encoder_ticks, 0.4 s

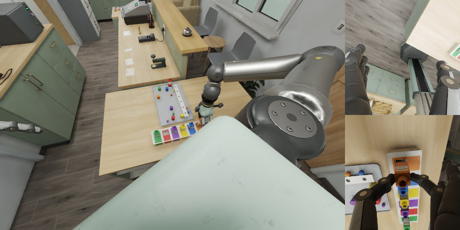R joints 92 92 -114 133 -75 -12 -27, 282 -405 973, -4 2 -100, -91 40 5, 22, tips 0 -20 144, 23 78 145, 0 19 146, -23 78 145. L joints 143 41 -131 110 -75 35 -121, 491 268 1254, 0 0 -100, 0 -100 0, 126, tips 0 76 145, 23 -74 147, 0 -74 147, -23 -74 147. Torso joints 865. Base. Head -38 57. Camera 108 -44 1578, 43 -33 -84, -62 -79 0
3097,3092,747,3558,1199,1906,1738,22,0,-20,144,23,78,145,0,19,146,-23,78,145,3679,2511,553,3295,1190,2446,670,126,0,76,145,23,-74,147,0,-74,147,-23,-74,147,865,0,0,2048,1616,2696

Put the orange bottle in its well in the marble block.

3076,3063,734,3556,1216,1863,1757,7,0,-5,139,23,78,145,0,-3,137,-23,77,145,3679,2511,553,3295,1190,2446,671,126,0,76,145,23,-74,147,0,-74,147,-23,-74,147,865,0,0,2048,1616,2696
